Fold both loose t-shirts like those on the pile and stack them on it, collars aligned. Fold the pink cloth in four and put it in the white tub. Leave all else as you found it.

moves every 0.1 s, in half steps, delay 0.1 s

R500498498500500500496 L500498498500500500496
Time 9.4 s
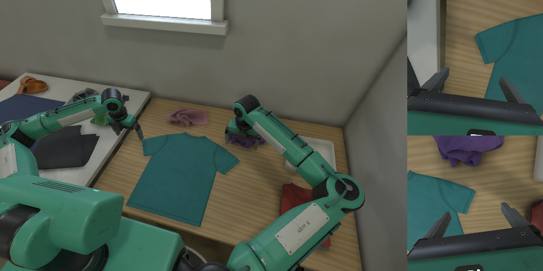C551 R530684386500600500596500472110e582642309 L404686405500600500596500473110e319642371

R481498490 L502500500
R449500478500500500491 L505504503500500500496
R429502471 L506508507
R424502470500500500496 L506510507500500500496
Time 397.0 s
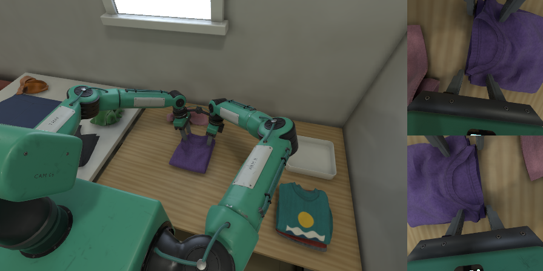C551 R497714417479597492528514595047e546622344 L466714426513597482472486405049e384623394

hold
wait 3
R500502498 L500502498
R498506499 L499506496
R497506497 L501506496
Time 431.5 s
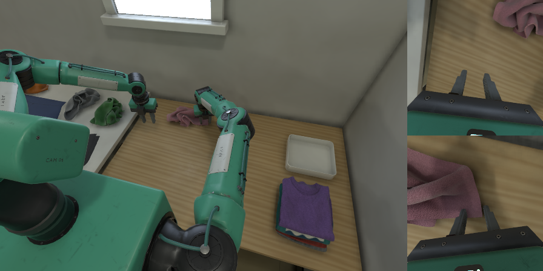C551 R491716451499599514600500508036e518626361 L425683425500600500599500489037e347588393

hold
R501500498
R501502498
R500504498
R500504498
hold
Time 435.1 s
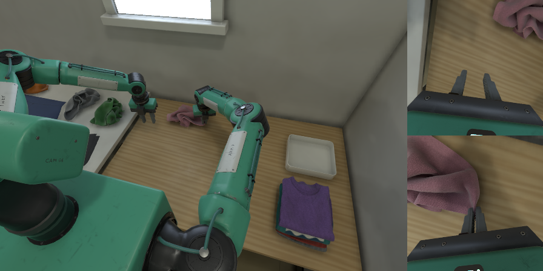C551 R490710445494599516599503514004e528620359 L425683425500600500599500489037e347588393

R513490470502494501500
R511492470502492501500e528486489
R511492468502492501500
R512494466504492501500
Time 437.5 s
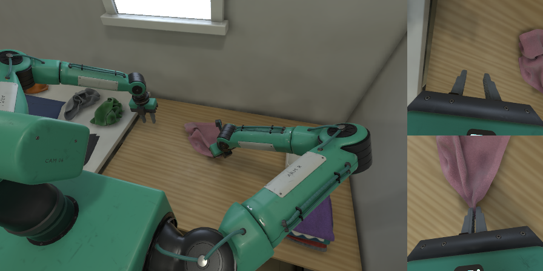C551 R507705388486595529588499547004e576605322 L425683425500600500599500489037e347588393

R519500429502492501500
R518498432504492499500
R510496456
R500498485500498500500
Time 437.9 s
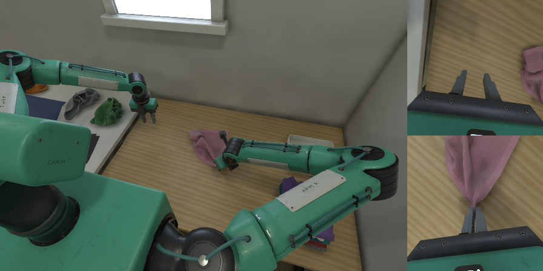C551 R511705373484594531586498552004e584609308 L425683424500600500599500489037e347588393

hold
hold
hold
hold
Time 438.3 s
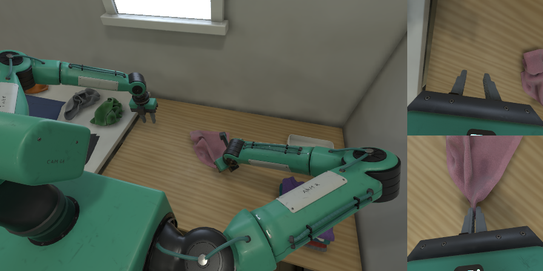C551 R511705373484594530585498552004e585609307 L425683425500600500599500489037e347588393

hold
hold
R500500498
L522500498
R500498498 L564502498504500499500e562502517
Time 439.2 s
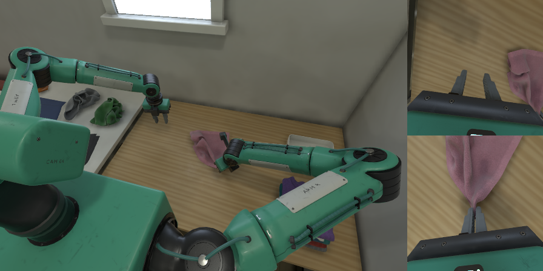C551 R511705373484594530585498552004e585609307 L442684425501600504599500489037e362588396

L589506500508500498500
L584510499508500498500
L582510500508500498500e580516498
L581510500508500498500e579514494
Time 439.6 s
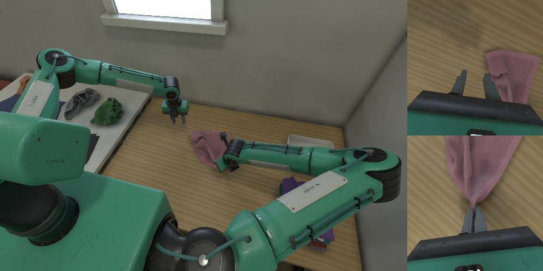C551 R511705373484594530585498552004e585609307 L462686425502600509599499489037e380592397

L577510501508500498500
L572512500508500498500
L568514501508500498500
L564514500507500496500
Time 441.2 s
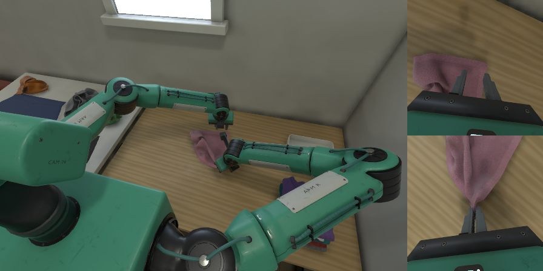C551 R511705373484594530585498552004e585609307 L512701427506596529599497489037e426612385

L519520501
L515524502500500502500
L513526501500500502500
L511526501
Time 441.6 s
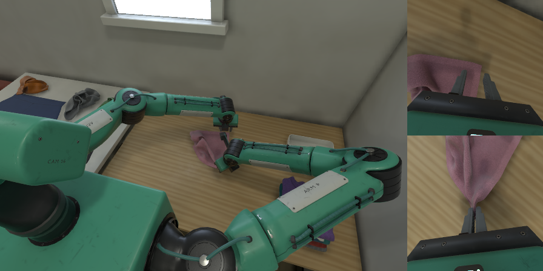C551 R511705373484594530585498552004e585608307 L516706428505595530599499489037e431621381

L506520500502500501500
hold
hold
L496496499
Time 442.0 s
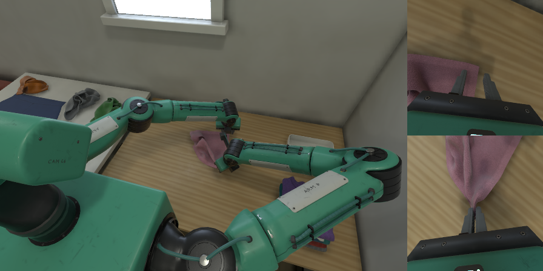C551 R511705373484594530585498552004e585608307 L518711428503595531599500489037e435625377

hold
hold
hold
L494498500
hold
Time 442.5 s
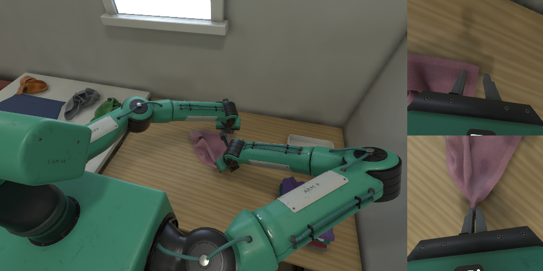C551 R511705373484594530585498552004e585608307 L518710428503595531599500489037e435625377

hold
L497496497
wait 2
L496502499
L494508501498498500500
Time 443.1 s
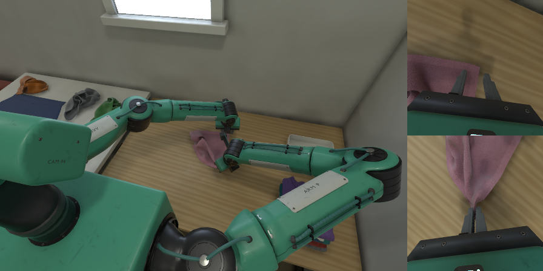C551 R511705373484594530585498552004e585608307 L518710428503595531599500489037e435625378

L496510499
L496510499
L496510499
L494510501498500499500
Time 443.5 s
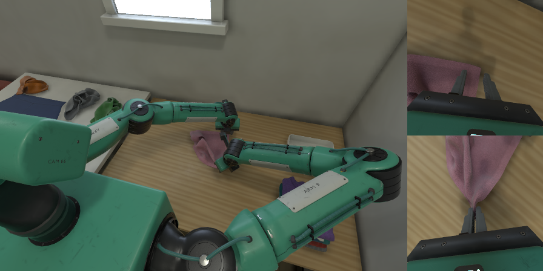C551 R511705373484594530585498552004e585608307 L517713429503595530599500490037e436627377

L496510501
L496508499
L497504497500500500500
L496500499
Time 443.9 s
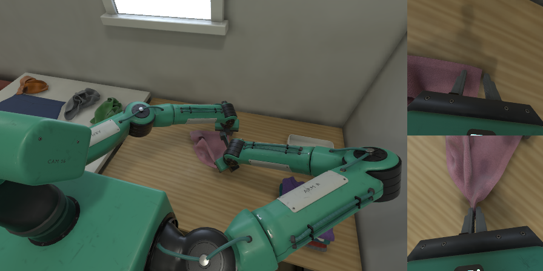C551 R511705373484594530585498552004e585608307 L517716429503596529599500490037e436630376

hold
hold
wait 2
L498500499
L498502499
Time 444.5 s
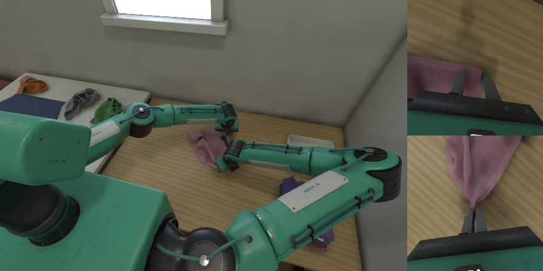C551 R511705373484594530585498552004e585608307 L517716429503596529599500490037e436630376

L498502499
L496502501
L496502499
L496502499
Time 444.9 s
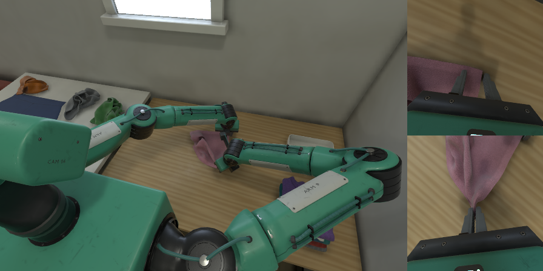C551 R511705373484594530585498552004e585608307 L517717430503596529599500490037e437631375

L496502499500500500495
L494502500
L494502500500500500496
L492502500
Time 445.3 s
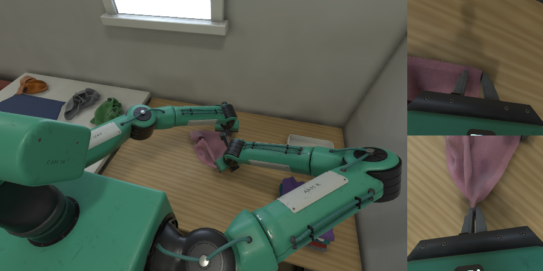C551 R511705373484594530585498552004e585608307 L517717430503596529599500490028e437632374

L491502498500500498495
L489502499
L489504499500500500496
L489502499
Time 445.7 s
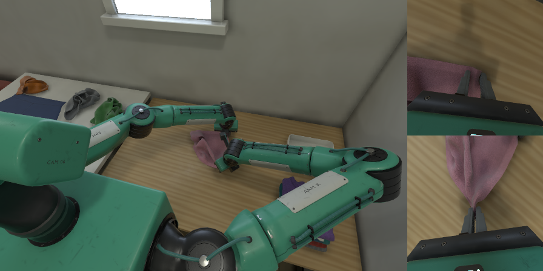C551 R511705373484594530585498552004e585608307 L516717430503596529600500490018e436631376

L491502498500500500496
L489502499
L489504499500500498493
L487504499500500500493
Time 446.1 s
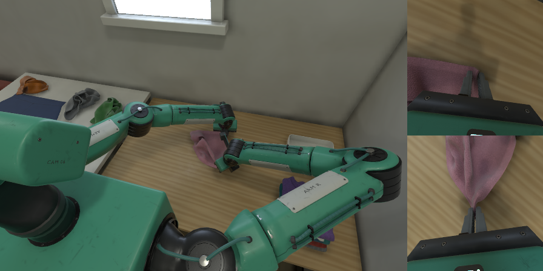C551 R511705373484594530585498552004e585608307 L514717430503596529600500490007e434631377

L487502499
hold
L493504498
L495504497500500500490
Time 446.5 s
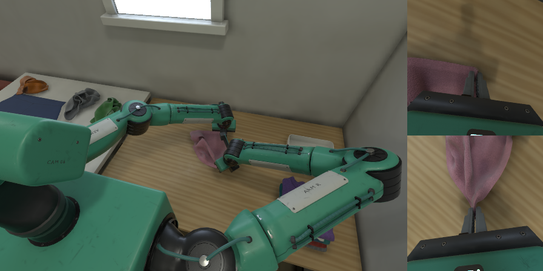C551 R511705373484594530585498552004e585608307 L513717430503596529599500490006e433630378

hold
hold
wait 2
R493492498498508500500 L491486498498498500500
R489484497494518501500 L487470497499498502500
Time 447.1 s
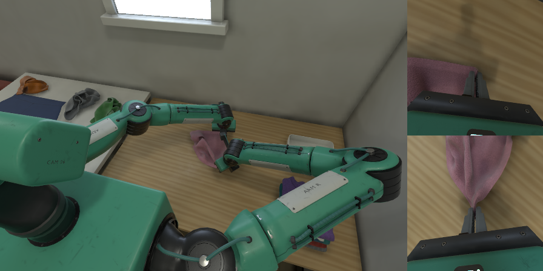C551 R511705373484594530586498551004e585608307 L513717430503596529599500490005e433630378

R487480497490522501500 L483460498499498502500
R485478498490522501500 L484456496499498502500
R483478496492522500500 L484456496499498502500
R482478494492524502500 L483458498499498504500
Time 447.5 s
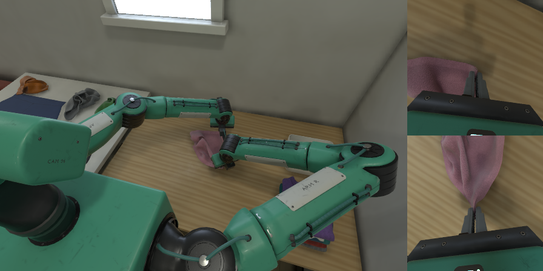C551 R509701373487596526593502537004e584607310 L511709430500596528600502492005e429624382

R481476497490524502500 L483460496499498504500
R478476495490524502500 L483460496499498502500e490472509
R477474498490524502500 L481460497499498502500
R478474495492522502500 L479460497499498504500
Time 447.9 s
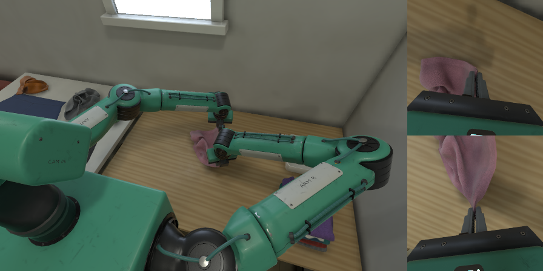C551 R505696372490597522598506520004e582606313 L507701430498596527600504493005e426618385

R476474496492522500500 L478460495499496504500
R476474496490522501500 L478462495
R474474496490524502500 L479460497499498502500
R472472497492522502500e483484523 L477462498499498504500
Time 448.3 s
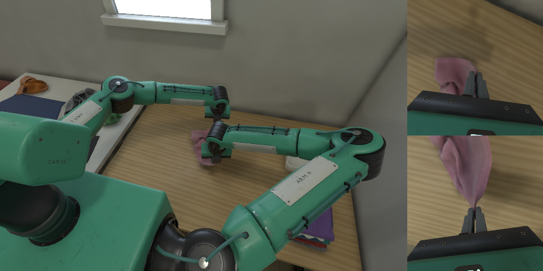C551 R500691372492598517600508503004e579604318 L503692429495596527600506494005e422612387

R472470497496516501500 L476462496499500502500
R470468495498508500500 L474460494500502502500e480472509
R467468494500504500500 L472460495500504500500e476468510
R464464495500504500500 L472460495500506500500
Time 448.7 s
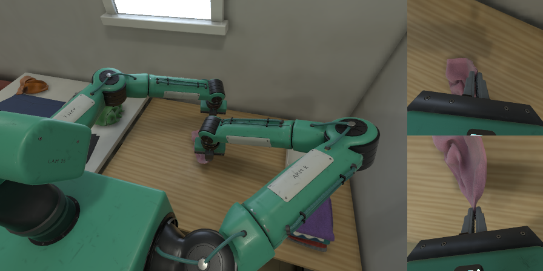C551 R494685371492599515599509492004e576600322 L499684429494596526599508494005e417605390

R462462495500506500500 L470460495
R458460496500506500500 L467460494500504500500
R457460494 L465460492500504500500
R455460495500504500500 L464460495500504500500
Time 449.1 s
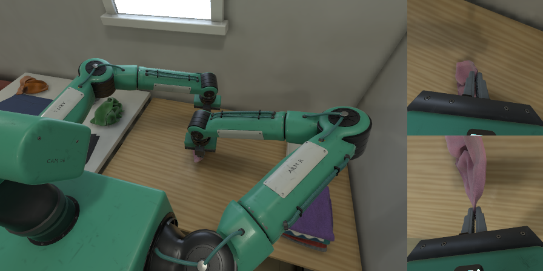C551 R486677371493599515599509489004e572596326 L493676428495596527599508490005e409598392

R453460493500506500500 L464460495499504502500
R453460495500506500500e468472527 L465462492499506502500
R453460495 L465464492500506500500e466470503
R453460495500504500500 L462466495500504500500e464474503
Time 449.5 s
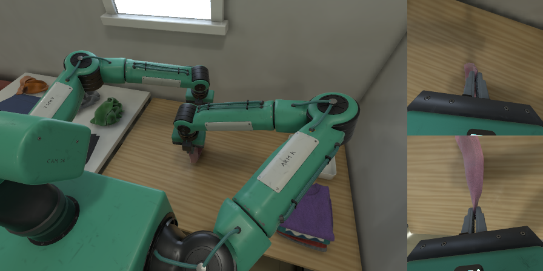C551 R477668370493599515599509485004e566591332 L486668427496596526599508486005e401592394

R453464495500506500500 L464466495500504500500e464480503
R453468495500506500500 L464468495500504500500
R456470497500506500500 L464470495500504500500
R458472496 L466472494500504500500
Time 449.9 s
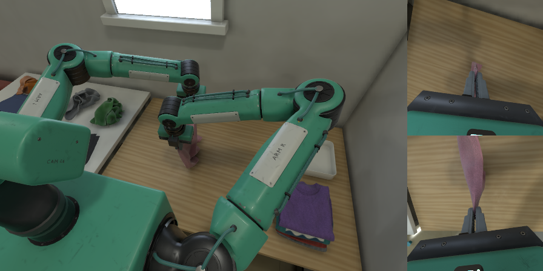C551 R467661369494599515598509482004e558585338 L478661426497596527598508483005e392586395

R458474498500504500500 L466474496500504502500
R460476498500504500500 L466476496499504502500
R460476498500504500500 L466478496498504500500
R460478498 L467478498500504500500
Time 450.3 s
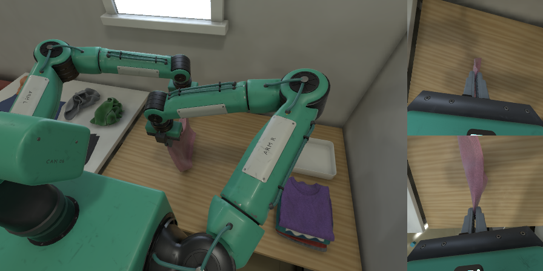C551 R458656369495599515597509479004e550582342 L471656426497596526598508480005e384583395

R458480498500504500500 L467478498500504500500e468486498
R458480498 L468478496
R461480500502504500500 L466480496500504500500
R463482499 L467482498
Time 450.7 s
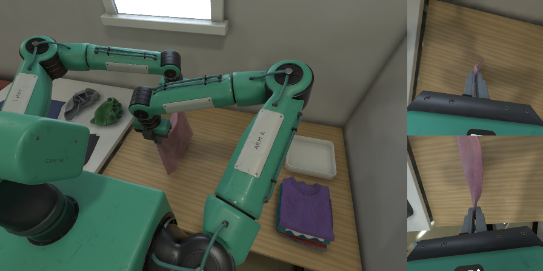C551 R449651369495599515597508477004e543579346 L464652425498596526597508478005e376580394

R461482500500504500500e464486513 L467482498500504500500
R461484500e464490513 L467484498
R463486499500502500500e464494513 L467486498500504502500
R467488498500504500500e468494510 L469488500
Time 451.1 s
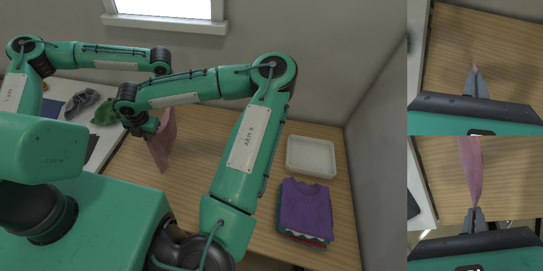C551 R441648370496599515596508475004e534576349 L456649426499596527597508476005e368578394

R479492499 L481490499
R491496498
hold
hold
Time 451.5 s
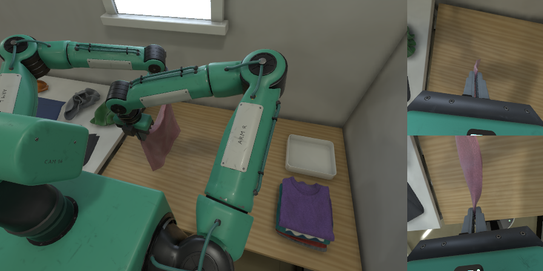C551 R437647370496599515596508473004e529575351 L453647426499596527596508475005e364578393

hold
hold
L501500496
L503500495
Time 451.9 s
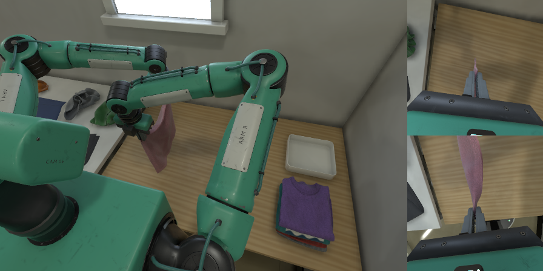C551 R437647370496599515596508473004e529575351 L453647426499596527596508475005e364578393

L503498497500502500500
L501498498
hold
hold
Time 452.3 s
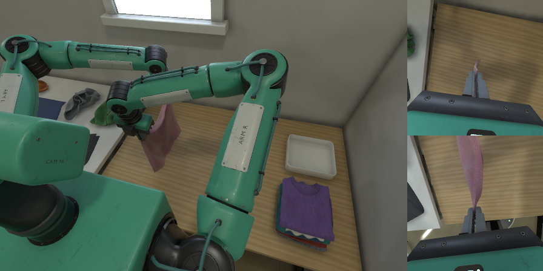C551 R437647370496599515596508473004e529575351 L453648426499596527596508474005e364578393

hold
hold
hold
hold
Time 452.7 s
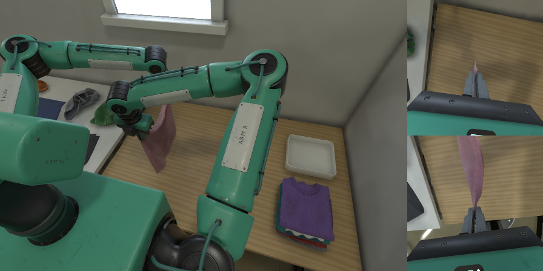C551 R437647370496599515596508473004e529575351 L453648426499596527596508474005e364578393

hold
hold
hold
hold
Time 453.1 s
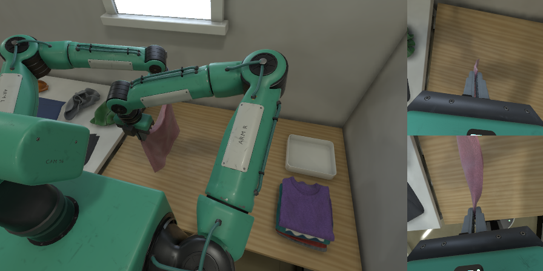C551 R437647370496599515596508473004e529575351 L453648426499596527596508474005e364578393

hold
hold
hold
hold
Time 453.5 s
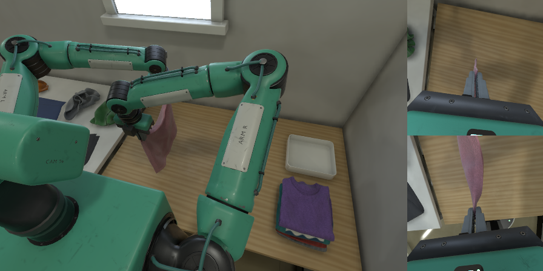C551 R437647370496599515596508473004e529575351 L453648426499596527596508474005e364578393

hold
hold
hold
hold
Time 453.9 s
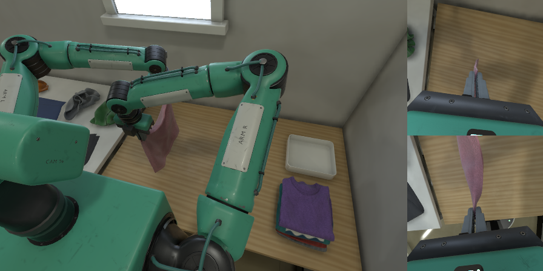C551 R437647370496599515596508473004e529575351 L453648426499596527596508474005e364578393

hold
hold
hold
hold
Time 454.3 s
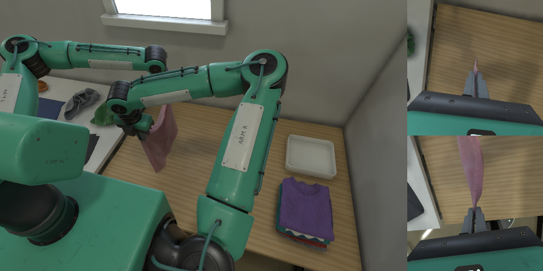C551 R437647370496599515596508473004e529575351 L453648426499596527596508474005e364578393

hold
hold
hold
hold
R501512498500500502500 L501510498500500502500
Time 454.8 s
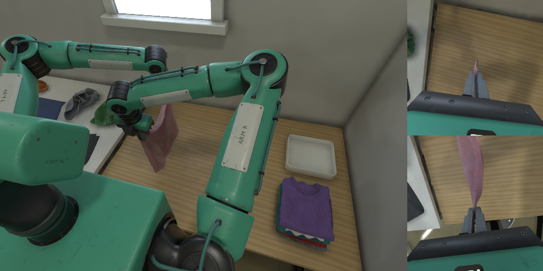C551 R437647370496599515596508473004e529575351 L453648426499596527596508474005e364578393

R501524496501500504500 L501522498501500504500
R503530495501500506500 L502528500503498503500
R501530498503500505500 L502524500503498503500e516506504
R501528496503500505500 L501524498501500506500e517504504
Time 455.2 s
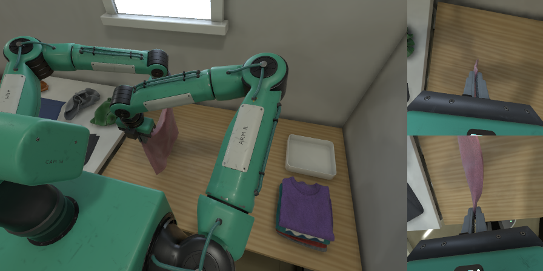C551 R437651370493598516596511474004e531578352 L453652426497596527596510475005e366580394

R503524495501500504500 L501524498501500506500
R511524495501500506500 L509524496503498505500
R519524493502500508500 L517522494503498505500
R530522488502500508500 L530520488502498508500
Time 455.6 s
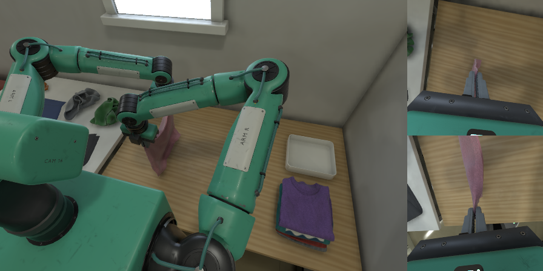C551 R438657369490598517596514474004e533581352 L454657426493596529596514476005e370581395

R542520485501498506500 L542518485502498508500
R549520483502498508500 L549520483502498508500
R553520482502500508500e564520467 L553520482503500505500e570512499
R551520483501500506500 L551520483503500505500e567510495
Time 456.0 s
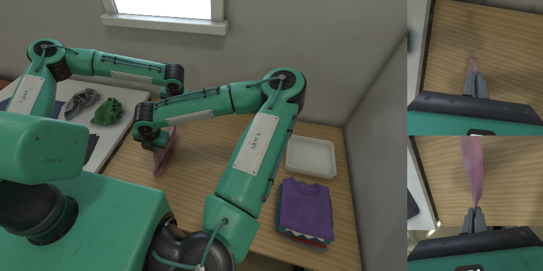C551 R446662367485597519595520475004e544586348 L462662423488595530596519478005e381583395

R547522484501500506500 L547520484501498506500
R542524485 L544524485501498506500
R540526488500498502500 L542528485
R538528488500498502500 L538528486
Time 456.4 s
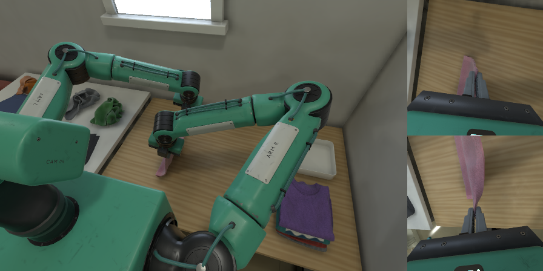C551 R457667364480596520594524476004e556590341 L473667420483594531595524479005e395586394

R538530486500500502500 L538528488
R540530486 L538530486500500502500
R538530488502500501500e537520468 L538530486e551524489
R536532489501500504500e537520466 L536530487502500501500
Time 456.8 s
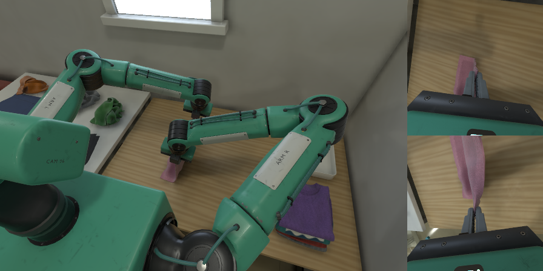C551 R466674361479596520594525477004e564596334 L482674418482593531595525480005e404592393

R536532487 L536530489502500501500
R534532487500500502500 L534532487
R532532490 L532534488500500502500
R531532490 L531532490
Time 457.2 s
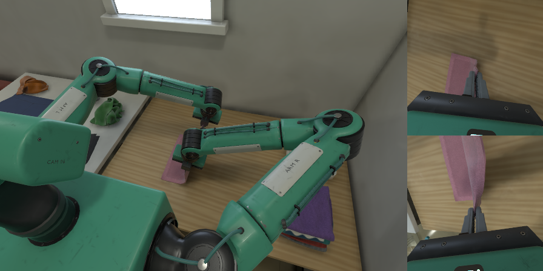C551 R474681359477595520593527477004e572600327 L490681415481593532594526480005e414597390

R531532490 L531532490
R530534488 L530532488
R528534489 L528532489
R527532491e520514474 L527532491
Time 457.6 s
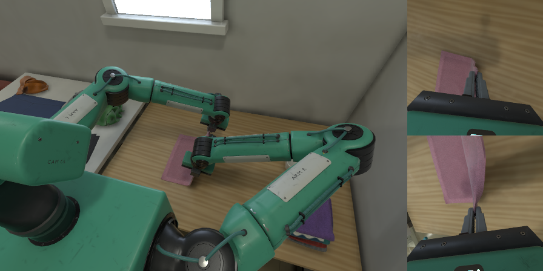C551 R481689357477595520593527477004e577605321 L497689413480593532594527480005e422604387

R527532491e518512475 L527532491
R527534491 L526534489
R525536492 L526534489
R525536492 L527534491
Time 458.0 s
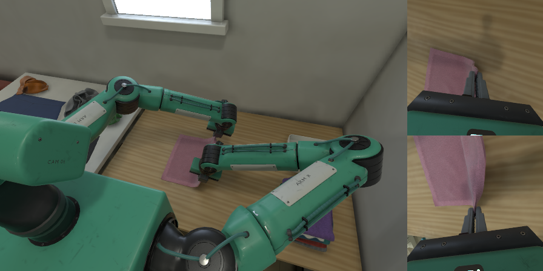C551 R488697355477595520593527477004e581609315 L504697411480593532594527480005e429610383

R523532492 L523532492e526546479
R513518493 L513518495e513534486
Le505520495
R496498499
